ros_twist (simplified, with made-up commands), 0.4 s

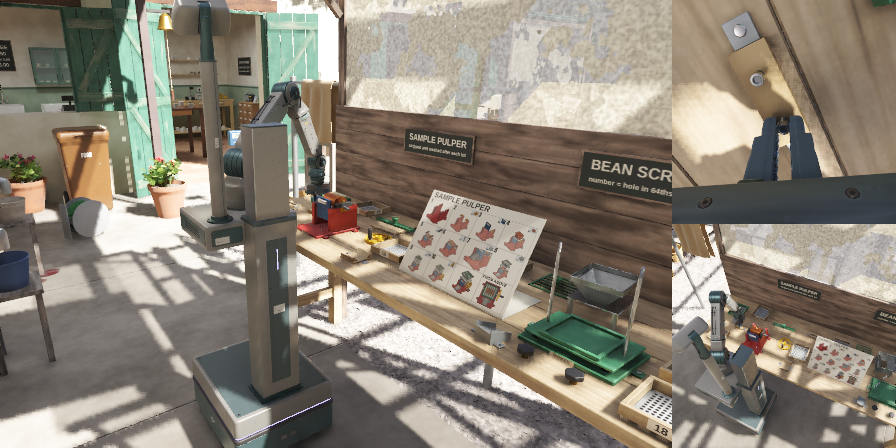R 226 -440 36, 0 0 -100, -33 -94 0, 9. Base. Camera -1582 695 652, 78 -54 -31, -57 -82 0

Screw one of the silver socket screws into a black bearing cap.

twist: {linear: {x: -0.001, y: 0.000, z: 0.051}, angular: {x: 0.00, y: 0.00, z: 0.00}}
gripper: {position: 0.000}
cmd_vel: {linear: {x: 0.000, y: 0.000}, angular: {z: 0.000}}
